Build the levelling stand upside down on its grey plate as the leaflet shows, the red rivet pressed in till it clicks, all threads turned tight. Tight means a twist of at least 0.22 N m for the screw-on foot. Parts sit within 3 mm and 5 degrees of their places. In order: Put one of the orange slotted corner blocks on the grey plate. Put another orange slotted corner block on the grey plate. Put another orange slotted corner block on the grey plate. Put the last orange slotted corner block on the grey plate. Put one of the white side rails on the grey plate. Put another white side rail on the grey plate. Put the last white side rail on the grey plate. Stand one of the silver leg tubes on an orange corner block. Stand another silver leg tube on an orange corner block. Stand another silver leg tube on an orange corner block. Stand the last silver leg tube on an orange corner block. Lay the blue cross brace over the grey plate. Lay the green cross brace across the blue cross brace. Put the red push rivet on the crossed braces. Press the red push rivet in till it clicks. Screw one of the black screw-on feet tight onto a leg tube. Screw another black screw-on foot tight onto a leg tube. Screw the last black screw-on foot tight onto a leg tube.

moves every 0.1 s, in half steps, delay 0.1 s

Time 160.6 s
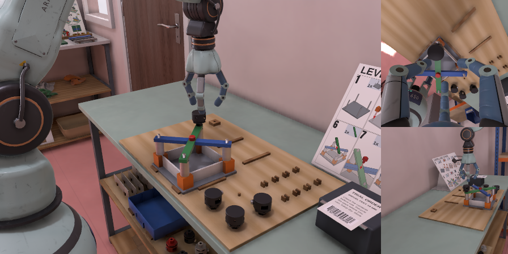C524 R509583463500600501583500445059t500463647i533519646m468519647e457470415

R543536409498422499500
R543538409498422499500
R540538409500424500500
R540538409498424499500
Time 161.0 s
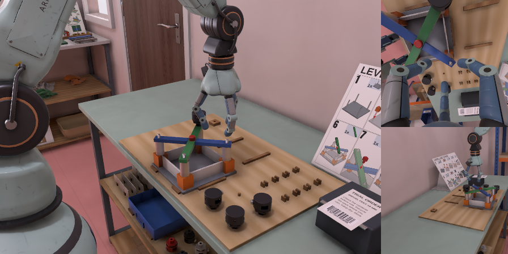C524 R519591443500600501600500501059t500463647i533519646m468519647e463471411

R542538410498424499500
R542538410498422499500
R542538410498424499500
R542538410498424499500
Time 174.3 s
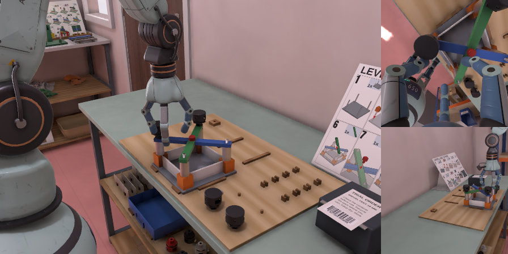C524 R480592448501600500586500449073t500458646i539523647m460523647e443463407

hold
Rt500496501
Rt500496500
R499500504500492500500t500504500i496497500m504498500
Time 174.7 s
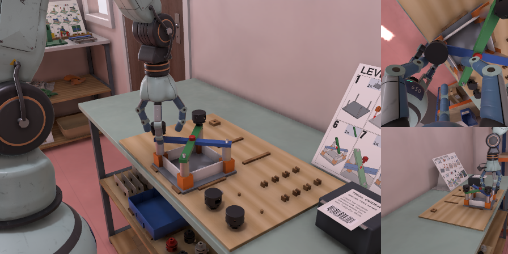C524 R479592449500600500586500449075t500455647i539523647m460523647e443463407

R496500515500456500500t500505500
R493500525500418500500i495497500m504497500
R492500529500400500500t500505500i495497500m504497500
R489500530500396500500t500505500i495497500m504497500
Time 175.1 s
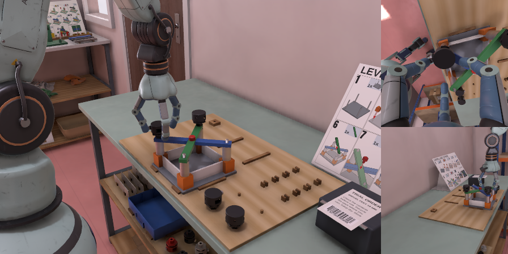C524 R477592453501600500600499498065t500460647i535520647m464520647e443463409

R489500530502396501500t500505500i495497500m504498500
R490500528502398501500t500505500i495497500m505498500
R496500517500398500500t500506500i495497500m505498500
R499500507500398500500t500505500i495497500m504498500
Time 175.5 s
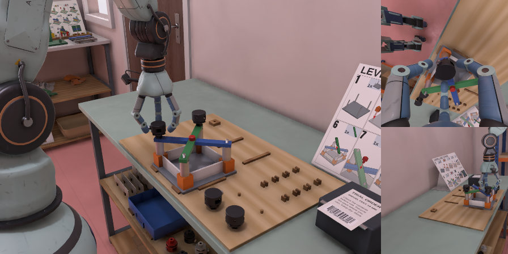C524 R476592459500600500572499569052t500467647i529516647m469518647e444464411

R500500500500398500500t500505500i495497500m504497500
R500500497500406500500t500505500i495497500m504497500
R500500500500442500500t500505500i495497500m504497500
R500500500500478500500t500505500i495497500m504498500
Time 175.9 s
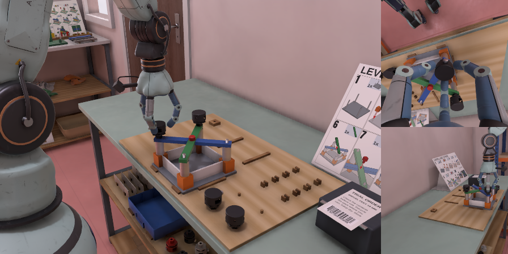C524 R476592459500600500517500599040t500473647i524513647m474515647e444464411

R500500500t500501500i494497500m504498500
R500500500500502500500i499500499m504498500
R502500501500506500500m504498500
R500500500500514500500t500507498i492495497m505497498
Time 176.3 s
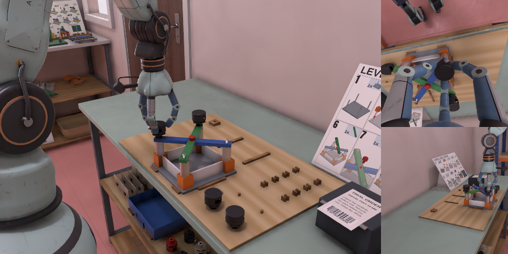C524 R476592459500600500517500599037t500473647i523513647m477513647e444464411

R500500500500536500500t500515495i482489492m514492494
R500500500500558500500t500518493i477487489m518489491
R500500500500580500500m518488491
R500500500500594500500
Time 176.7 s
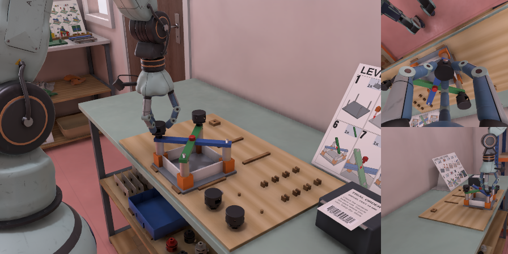C524 R475592459500600500548500588034t500475647i521512647m478514646e444464411

R500500500500600500500t500517492i478488488m518487489
R500500500500604500500t500516493i479489490m517488491
R500500500500604500500i479489489
R500500500500604500500
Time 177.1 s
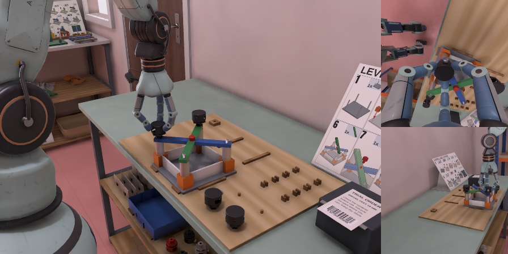C524 R476592459500600500598500521033t500475647i521512647m479514646e444464412

R500500500500602500500
R500498500500602500500t500518492i476488487m518485489
R500498500500592500500t500520491i473488485m520482487
R500500500500582500500t500522490i469489483m521479485
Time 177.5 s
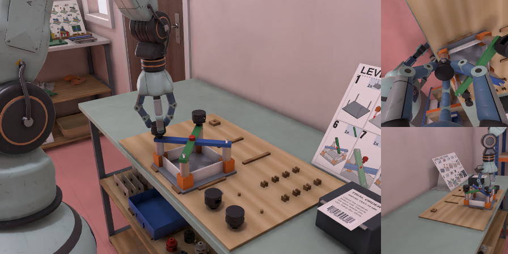C524 R476592459500600500587500450033t500476646i523509647m481516646e444464412

R500498500500570500500m520478485
R500498500500554500500i468491483m519477485
R500498500500534500500m519476485
hold
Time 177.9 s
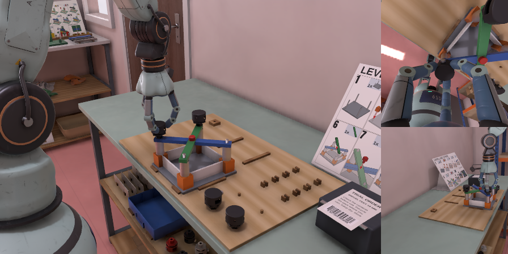C524 R476592459500600501561500421033t500476646i523508647m482517646e444464411

Ri467493483m518475485
hold
Ri466494483m517474485
hold
Rt501522489i466495483m516473485
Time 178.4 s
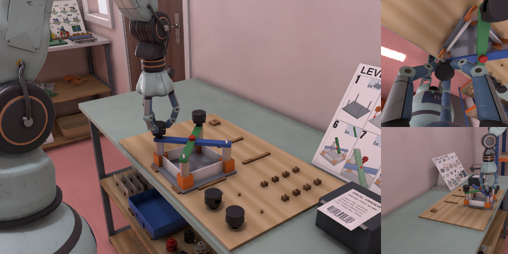C524 R476592459500600501561500420033t500476646i523508647m481516646e444464411

R500496500
Rt501522490i466495483m516472485
hold
Rt501522489i465496482m517471484
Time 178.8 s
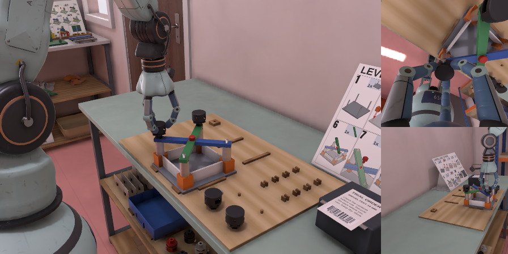C524 R476592459500600501561500420033t500476646i522509647m480516646e444464411

hold
Rt500511496i482495493m510485494
R498496499t500500501i500499500m501500500
R498494499t500498500i502501500m499501500
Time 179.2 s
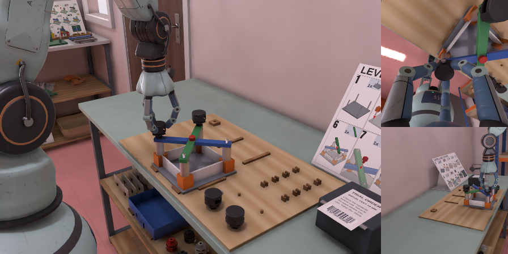C524 R476592459500600500560500420034t500475647i523509647m480516646e444464411

Rt500496500i503502500m497502500
R500490500t500490499i509507499m490504500
R500476500t500488499i511509499m487504500
R509462486500498500500t500492500i508508500m491502500
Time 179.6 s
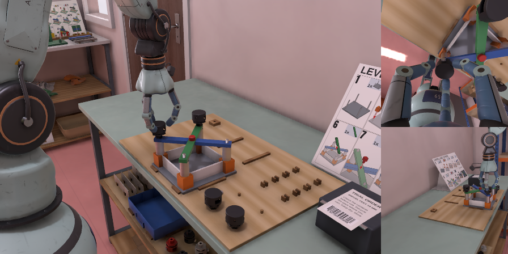C524 R476589459500600500559500420052t500466647i530515647m472519647e442463409

R525452463500494500500i503504500
R539464442500490500500m499499500
R550498425500488500500i499500500
R557524417498488499500
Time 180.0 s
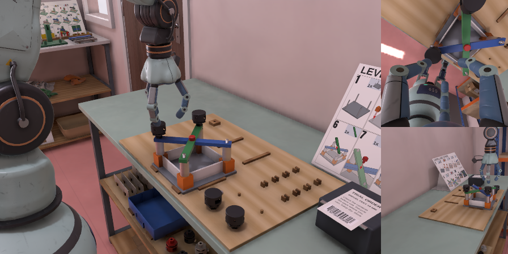C524 R483583447500600501565501424060t500462647i534519647m468519647e440461402

R560536417497488500500
R555538419498488499500
R557540417498488499500
R557538417498488499500
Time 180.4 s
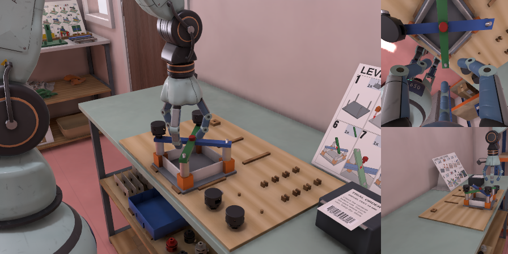C524 R495590431500600501571501429059t500463647i533519647m467519647e444462402

R555538419498488499500
R558540416498488499500
R557540417498490499500
R557540417498490499500
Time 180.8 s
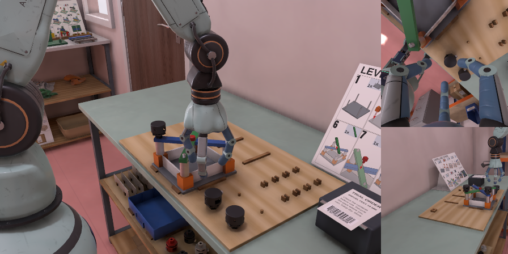C524 R509599411499600501577501436059t500463647i533519647m467519647e459467401

R555538419498488499500
R547540430498488499500
R531538453497492497500
R519528474
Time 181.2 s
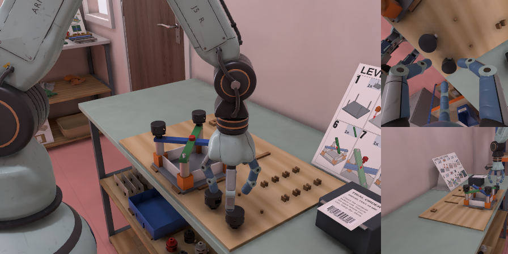C524 R519608397499600501582501442059t500463647i533519647m467519647e471473397

R508512491498498499500
hold
hold
hold
hold
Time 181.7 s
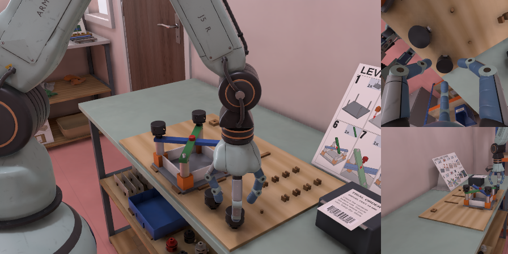C524 R520609395500600500582500443059t500463647i533519647m467519647e473474397

hold
R499502502
hold
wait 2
R502508501500502500500t500506500i495498500m504497500
